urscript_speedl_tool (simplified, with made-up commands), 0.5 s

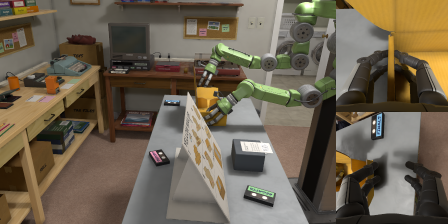R 216 558 1689, -44 82 -37, 2 42 91, 60, tips 19 -38 147, 18 38 147, -18 39 147, -18 -37 146. L 199 609 1302, -74 67 -1, 5 8 100, 3, tips 19 9 144, 18 -10 145, -18 -8 143, -18 11 144. Base. Camera 1522, 0 40 92, 100 -1 0

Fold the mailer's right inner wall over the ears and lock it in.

right: speedl(in_tool([-0.015, -0.028, 0.034, 0.05, 0.04, 0.02]), a=5)
right: rq_move(133)
right: set_thumb([0.000, 0.000, 0.000])
right: set_index([0.000, 0.000, 0.000])
right: set_middle([0.000, 0.000, 0.000])
right: set_ring([0.000, 0.000, 0.000])
left: speedl(in_tool([0.000, 0.000, 0.000, 0.00, 0.00, 0.00]), a=5)
left: rq_move(255)
left: set_thumb([0.000, 0.000, 0.000])
left: set_index([0.000, 0.000, 0.000])
left: set_middle([0.000, 0.000, 0.000])
left: set_ring([0.000, 0.000, 0.000])
set_base([0.000, 0.000, 0.000])
